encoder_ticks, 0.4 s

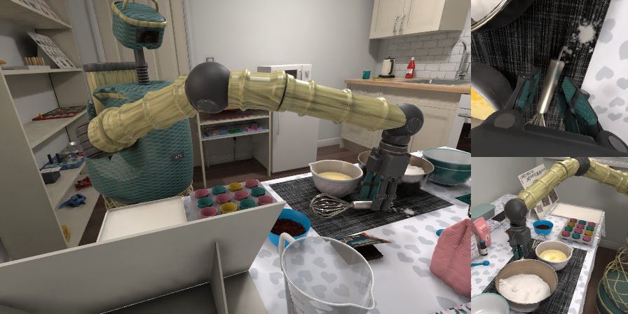R joints 113 -6 49 52 -41 -81 -4, 891 147 39, -11 -5 -99, 71 -70 -5, 42. Torso joints 398. Base. Camera 963 -565 424, -59 72 -37, 79 62 -5
3331,1981,2601,2639,1579,1125,2008,42,398,0,0,2048

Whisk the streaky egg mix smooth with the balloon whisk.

3324,1980,2597,2640,1579,1132,2007,42,398,0,0,2048
